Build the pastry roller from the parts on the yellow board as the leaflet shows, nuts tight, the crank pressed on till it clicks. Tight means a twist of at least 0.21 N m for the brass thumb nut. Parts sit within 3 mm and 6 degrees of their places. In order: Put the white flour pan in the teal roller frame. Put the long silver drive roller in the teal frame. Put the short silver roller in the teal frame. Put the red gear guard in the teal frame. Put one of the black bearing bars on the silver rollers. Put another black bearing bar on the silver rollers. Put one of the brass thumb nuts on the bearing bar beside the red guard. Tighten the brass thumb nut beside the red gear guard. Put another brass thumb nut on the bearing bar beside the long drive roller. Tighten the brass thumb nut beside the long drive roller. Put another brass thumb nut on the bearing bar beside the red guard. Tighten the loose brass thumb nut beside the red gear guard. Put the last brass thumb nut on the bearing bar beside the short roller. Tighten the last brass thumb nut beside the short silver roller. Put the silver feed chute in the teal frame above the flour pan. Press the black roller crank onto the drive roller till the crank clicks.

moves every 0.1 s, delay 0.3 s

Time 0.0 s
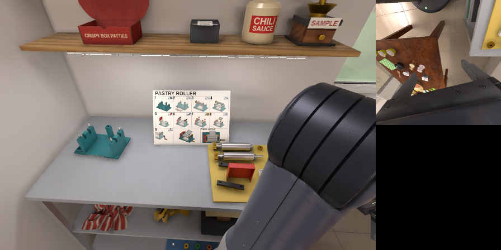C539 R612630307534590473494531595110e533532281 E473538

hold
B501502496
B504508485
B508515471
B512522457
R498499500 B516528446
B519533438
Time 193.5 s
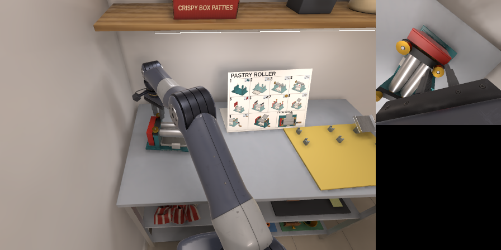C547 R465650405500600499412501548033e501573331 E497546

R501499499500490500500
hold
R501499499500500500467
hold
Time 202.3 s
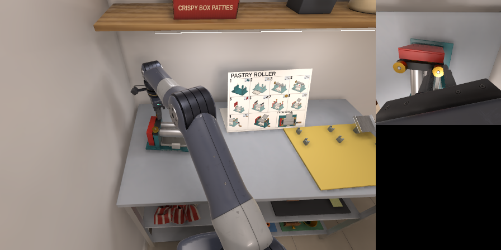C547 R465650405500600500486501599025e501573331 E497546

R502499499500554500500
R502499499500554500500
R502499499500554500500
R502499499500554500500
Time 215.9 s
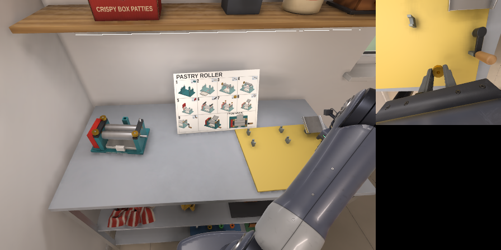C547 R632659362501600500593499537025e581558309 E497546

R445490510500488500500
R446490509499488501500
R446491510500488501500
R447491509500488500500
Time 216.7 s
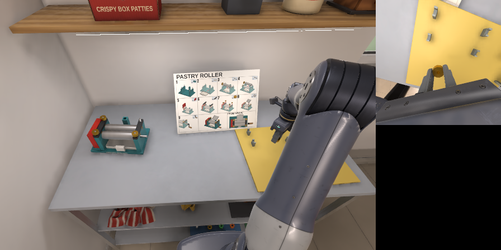C547 R585650372501600500574499567025e556544308 E497546

R446493509500488500500
R446493509500488501500
R447493510500488501500
R447494510500488501500
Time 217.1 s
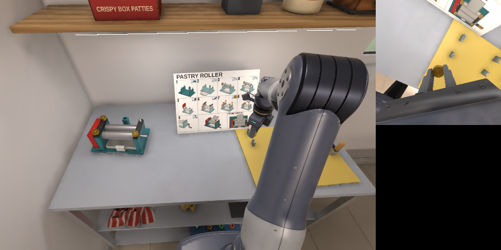C547 R561647376501600500560500580025e545542308 E497546

R447494509500489500500
R446494509500488500500
R446494510500488501500
R447495509500488501500
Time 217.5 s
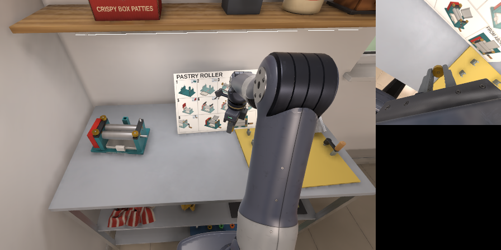C547 R541645380501600499547500588025e538542309 E497546

R446496509501488501500
R446496509500488500500
R447495510500489500500
R447496510500489501500
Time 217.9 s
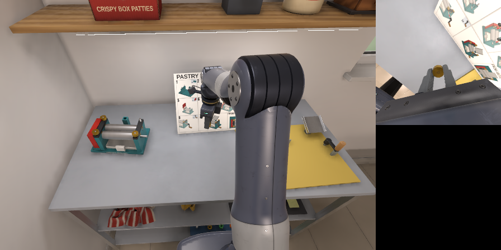C547 R514643386501600500528500596025e526544312 E497546

R447497509500488501500
R447497509500488501500
R446497510501489501500
R447498510501489500500
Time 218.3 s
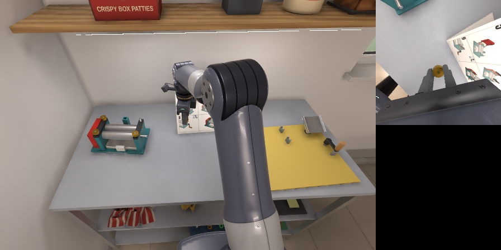C547 R490642390501600499510501599025e515550317 E497546

R447499509500489500500
R447500509500490501500
R449501509500490501500
R453503508501490500500
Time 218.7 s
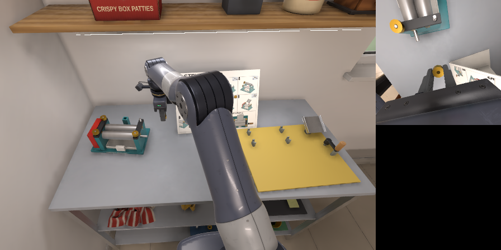C547 R466641395501600500493501600025e503561322 E497546

R465506506501491500500
R479507503500493501500
R491504501
hold
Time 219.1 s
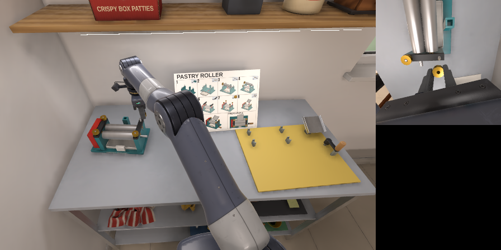C547 R446643399502600500478500598025e491577328 E497546

hold
hold
hold
hold
R503498500
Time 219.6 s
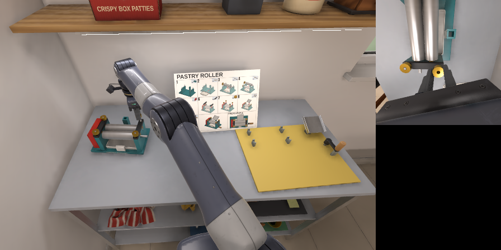C547 R443644399501600500475501597025e489581329 E497546

hold
hold
hold
R501501498
R502503498
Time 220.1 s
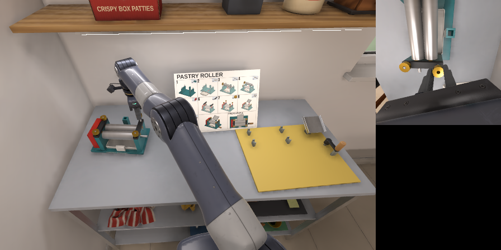C547 R444644400501600500475501597025e490580329 E497546

R502505498
R502506499
R501506499
R501506499
R501505499
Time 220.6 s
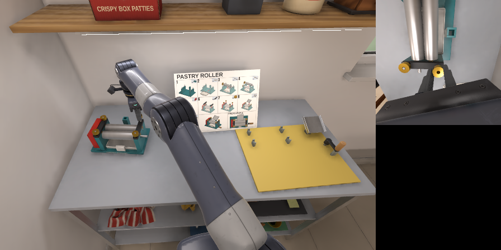C547 R444646399501600500475500597025e490580329 E497546

R501505499501503500500
R501502499501522500500
R501501499500544500500
R501501499500553500500
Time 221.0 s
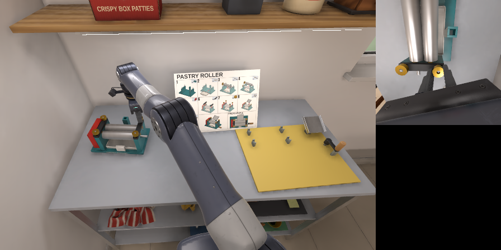C547 R444649400501600500476500597025e490580329 E497546

R501501499500554500500
R501501499500555500500
R501501499500555500500
R501501499500555501500
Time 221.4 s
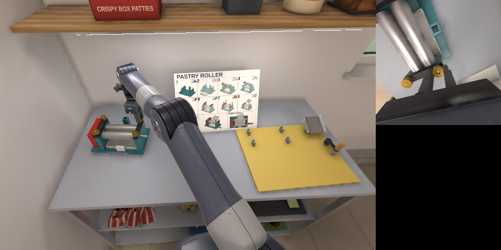C547 R444649400501600500529500596025e490581329 E497546

R501501499501555501500
R501501499501555500500
R501501499500555500500
R501501499500555500500
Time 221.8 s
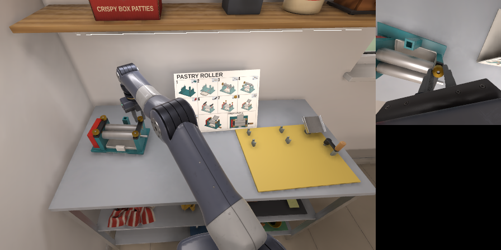C547 R444649400501600500594499535025e490580329 E497546

R501501499500556500500
R501501499500555501500
R501501499501555500500
R501501499501555500500
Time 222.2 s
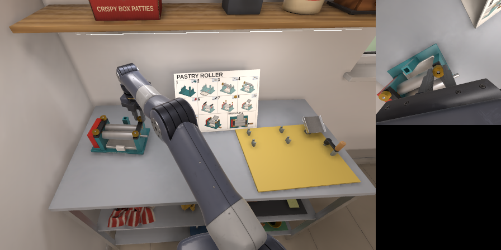C547 R444649400501600500589499454025e490581329 E497546

R501501499500556501500
R501501499500555501500
R501501499501556500500
R501501499501555500500
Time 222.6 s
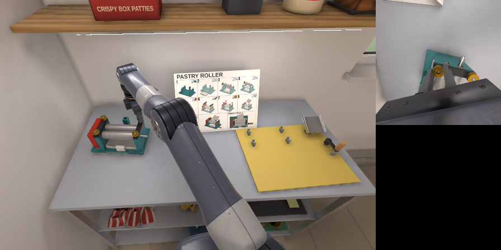C547 R444649400501600500527499404025e490581329 E497546

R501501499501551500500
R501501499501532500500
R501500499501512500500
hold
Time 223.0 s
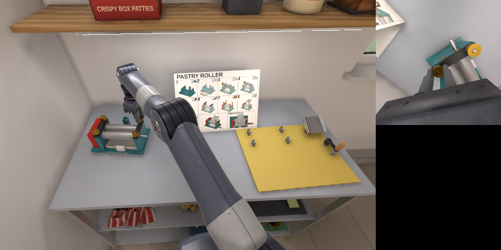C547 R444649400501600500447500415025e490581329 E497546

hold
R501501499500500500510
R501501499500500500508
R501499500501500500500
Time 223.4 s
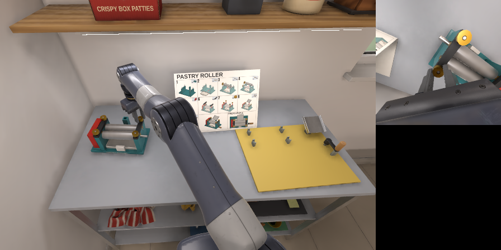C547 R444649400501600500432500427025e490580329 E497546

R501498499
R501499499501497500500
R501499499500478500500
R501499499500459500500
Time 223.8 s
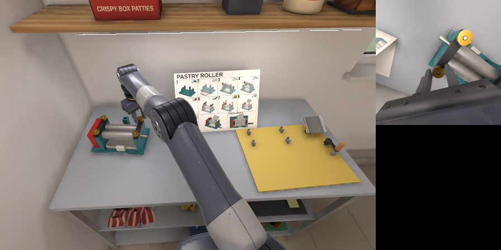C547 R444650400501600500432500427033e490580329 E497546

R501499499500451500500
R501498499500449500500
R501499499500448500500
R501499499500448500500
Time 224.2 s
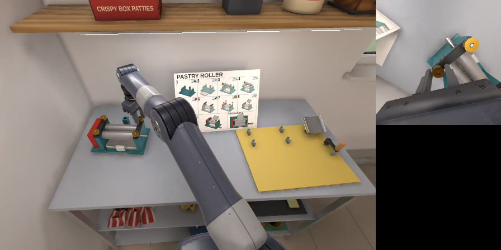C547 R444650400501600500468500405033e490580329 E497546

R501499499500448500500
R501499499500449500500
R501499499500448500500
R501499499500448500500
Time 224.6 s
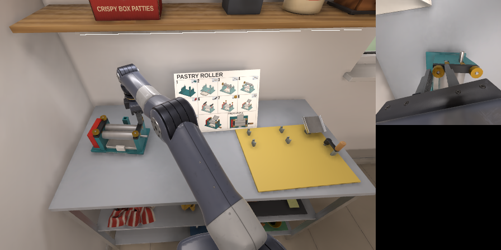C547 R444650400501600500544500410033e490580329 E497546

R501499499500448499500
R501499499500448499500
R501499499500448500500
R502499499500448500500
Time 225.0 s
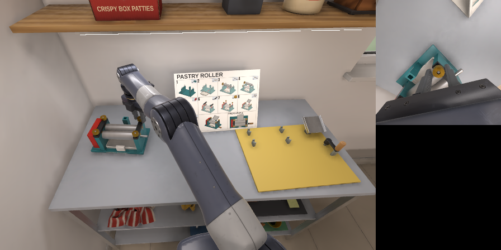C547 R444650400500600500595500467033e490580329 E497546

R502499499500448500500
R501499499500449500500
R501499499500449500500
R501499499500449500500
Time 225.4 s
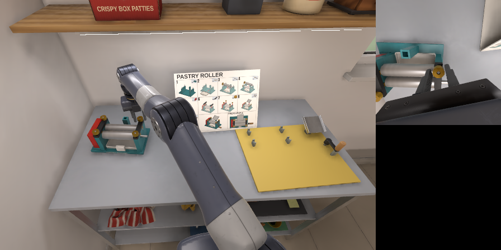C547 R444650400501600500594499535033e490580329 E497546

R501499499500449500500
R501499499500449499500
R501499499500448499500
R501499499500448500500
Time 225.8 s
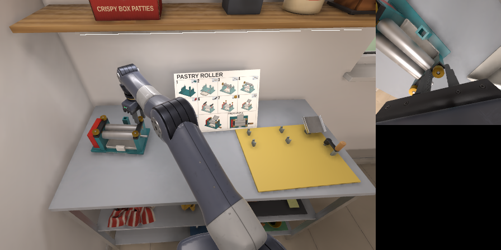C547 R444650400500600500541500591033e490580329 E497546

R501498499500448500500
R501498499500449500500
R501499499500449500500
R501499499500448500500
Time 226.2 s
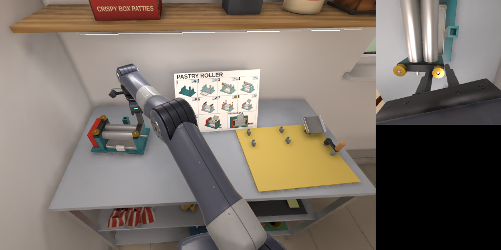C547 R444650400501600500455501590033e490581329 E497546

R501499499500449500500
R501499499500452500500
R501499499500470500500
R501499499500490501500
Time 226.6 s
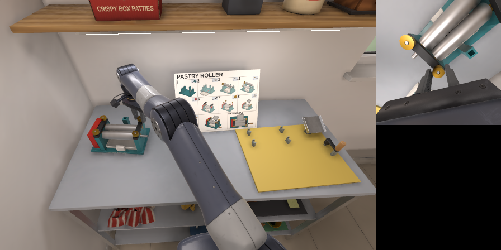C547 R444650400501600500409501541033e490581329 E497546

hold
R501498499500500500467
hold
hold
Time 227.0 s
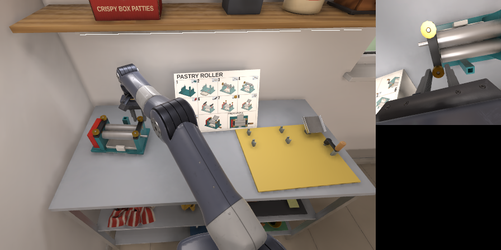C547 R444650400500600500400500496033e490580329 E497546

hold
R501499499501504500500
R501499499501523500500
R501499499500544500500
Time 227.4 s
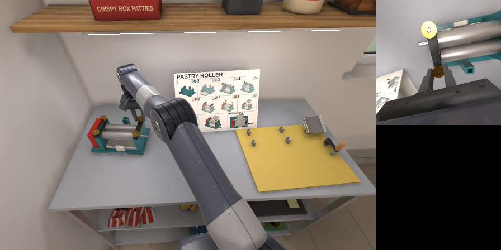C547 R444650400501600500400501496025e490581329 E497546

R501499499500553501500
R501499499500555501500
R501499499500555500500
R501499499500555500500
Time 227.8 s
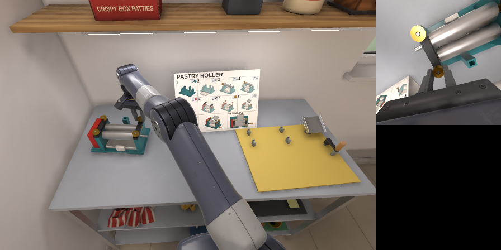C547 R444650400501600500405501530025e490581329 E497546

R501499499501555501500
R501499499501555500500
R501499499500555500500
R501499499500555501500
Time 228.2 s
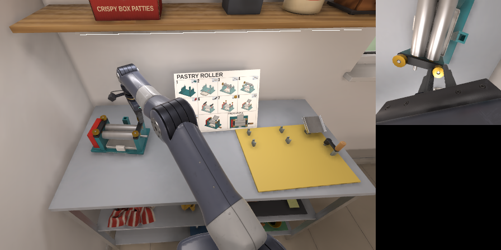C547 R444650400501600500459501591025e490581329 E497546

R501499499501555500500
R501499499501555500500
R501499499501555500500
R501499499500555500500
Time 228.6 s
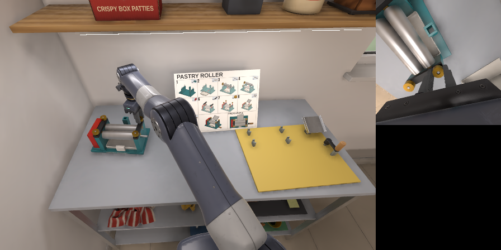C547 R444650400501600500549500587025e490581329 E497546

R501499499501555500500
R501499499501555500500
R501499499500555500500
R501499499501555500500
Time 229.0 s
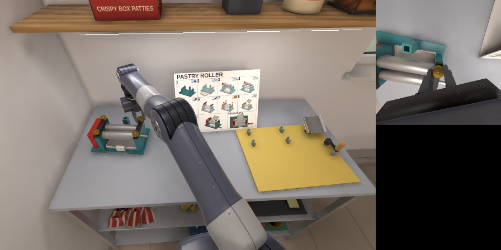C547 R444650400501600500597499523025e490581329 E497546

R501499499501555500500
R501499499500555501500
R501499499500555501500
R501498499501555500500
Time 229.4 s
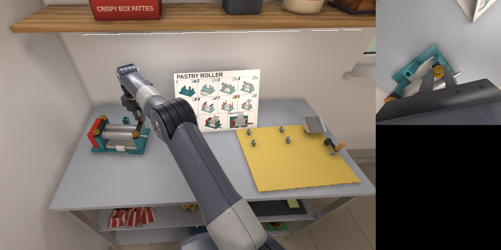C547 R444650400501600500582499443025e490581329 E497546

R501498499501555500500
R501498499501554500500
R501498499501555500500
R501498499501551500500
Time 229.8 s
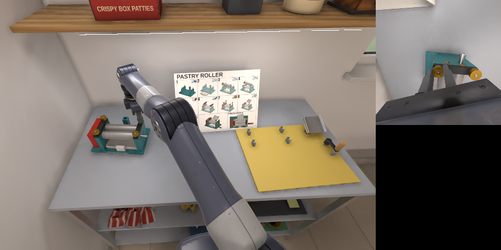C547 R444650399501600500512499401025e490581329 E497546

R501498499501532500500
R501498499501512500500
hold
hold
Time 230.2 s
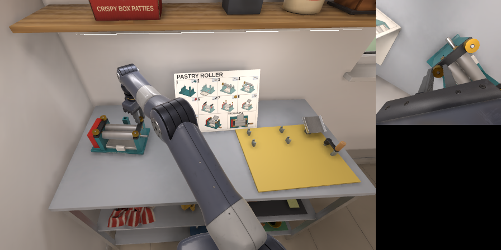C547 R444650399501600499440500420025e490581329 E497546

R501498499501500500510
R501498499501500500508
hold
hold
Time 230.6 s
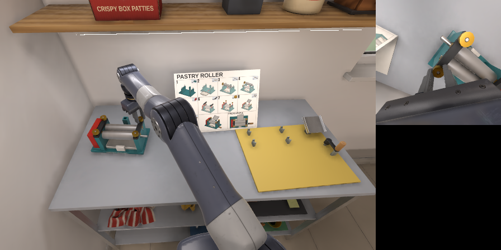C547 R444650399501600499436500423026e490581329 E497546

R501500499500496500500
R501499499500478500500
R501499499500459500500
R501499499500450500500
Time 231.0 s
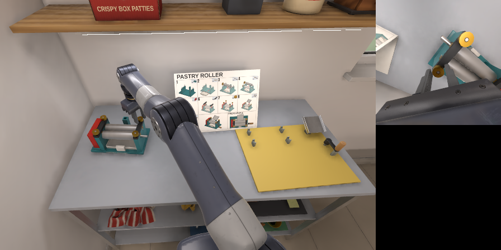C547 R444650400501600500437501422033e490580329 E497546

R501499499500448500500
R501499499500448500500
R501499499500448500500
R501499499500449500500
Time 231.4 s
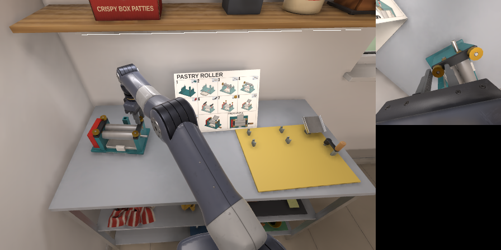C547 R444650400501600500493500400033e490580329 E497546

R501499499500449500500
R501499499500448500500
R501499499500448500500
R502499499500449500500
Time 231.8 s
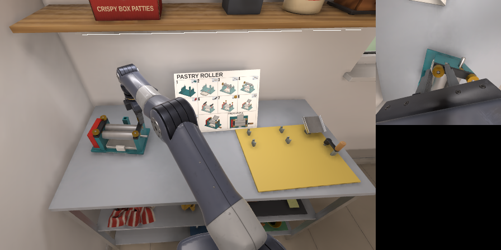C547 R444650400501600500565500424033e490580329 E497546

R502499499500449500500
R501498499500448499500
R501499499500448499500
R501499499500449500500
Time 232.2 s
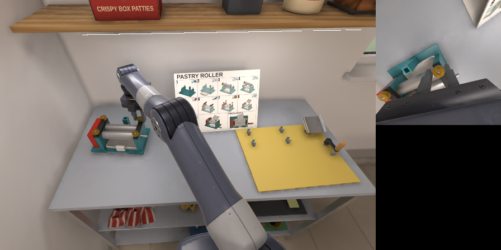C547 R444650400500600500600500493033e490580329 E497546

R501499499500449500500
R501499499500448500500
R501499499500448500500
R501499499500448500500
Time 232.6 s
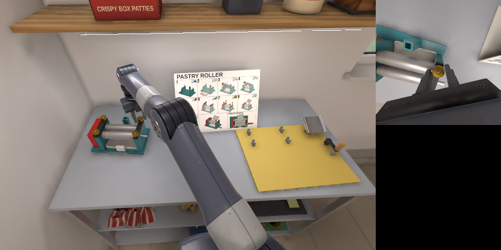C547 R444650400501600500582499558033e490580329 E497546

R501499499500448500500
R501499499500449500500
R501498499500449500500
R501498499500448500500
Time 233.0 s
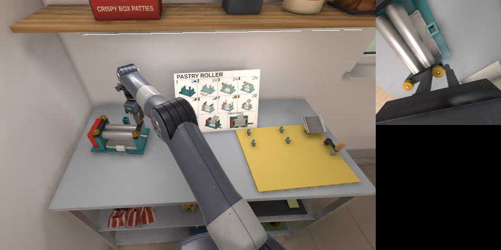C547 R444650400500600500506500600033e490580329 E497546

R501499499500448500500
R501499499501448500500
R501499499501448500500
R501499499500448500500
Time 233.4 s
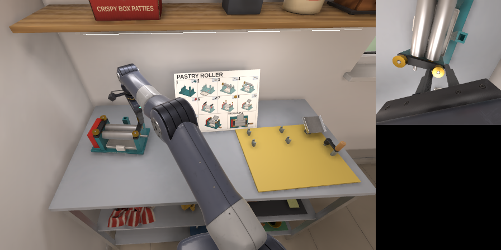C547 R444650400501600499434501575033e490581329 E497546

R501499499500453500500
R501499499500470500500
hold
hold
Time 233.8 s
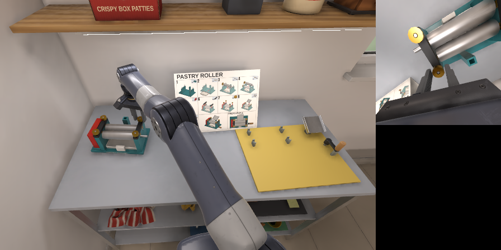C547 R444650400501600500400501507033e490580329 E497546

R501499499500500500467
hold
hold
hold
hold
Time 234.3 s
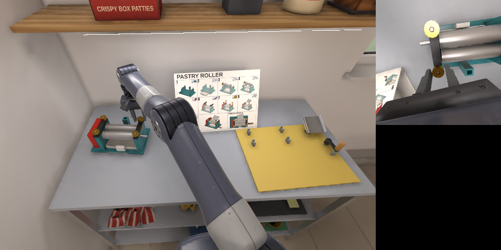C547 R444650400501600500401501490033e490581329 E497546

hold
R501498499500504500500
R501498499501523500500
R501498499501544500500
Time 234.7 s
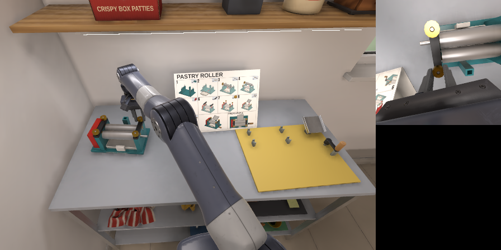C547 R444650400501600500401501490025e490581329 E497546

R501498499500553500500
R501498499500555500500
R501498499501555500500
R501498499501554500500
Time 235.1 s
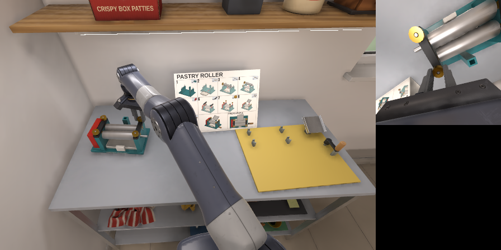C547 R444650400501600500410501544025e490581329 E497546

R501498499501555500500
R501498499501555501500
R501498499501555501500
R501498499501555500500
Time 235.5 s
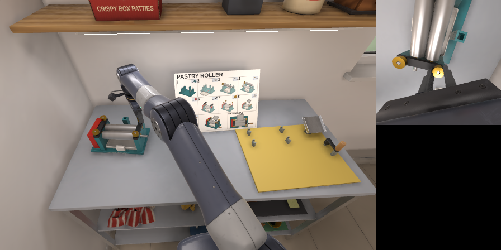C547 R444650399501600500472501596025e490581329 E497546

R501498499500555500500
R501498499501555500500
R501498499501555500500
R501498499501555500500
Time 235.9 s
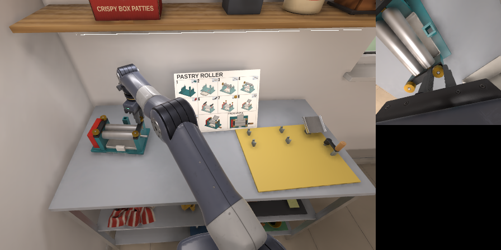C547 R444650399501600500543500590025e490581329 E497546

R501498499501555500500
R501498499501555500500
R501498499501555500500
R501498499501555500500
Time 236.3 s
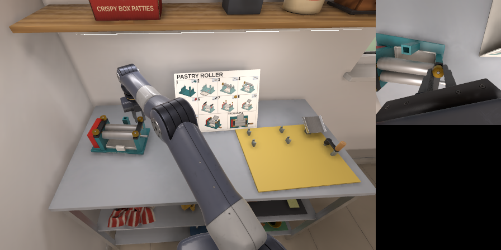C547 R444650399501600499598499518025e490581329 E497546

R501498499501555500500
R501498499501556500500
R501498499501555500500
R501498499501555500500
